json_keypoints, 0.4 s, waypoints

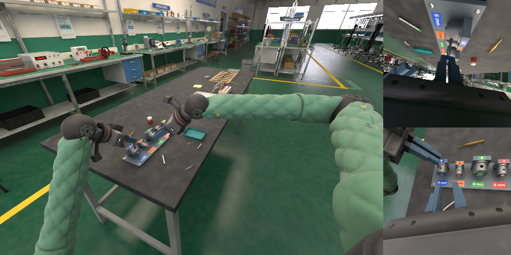R 684 -118 126, 41 63 -66, 84 -55 -1, 23. L 725 -17 101, 40 -64 -66, 85 53 1, 6. Camera 144 -38 493, 78 -33 -53, -39 -92 0
{"right": {"points": [635.1, -194.1, 205.0, 666.2, -106.4, 126.3, 702.3, -130.1, 126.0]}, "left": {"points": [676.6, 59.2, 179.8, 735.8, -10.5, 101.0, 713.8, -24.1, 100.9]}}

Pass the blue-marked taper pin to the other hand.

{"right": {"points": [634.9, -193.9, 204.9, 666.1, -106.2, 126.2, 702.2, -129.9, 125.9]}, "left": {"points": [676.1, 60.1, 178.0, 732.9, -11.1, 99.2, 715.7, -21.8, 99.0]}}
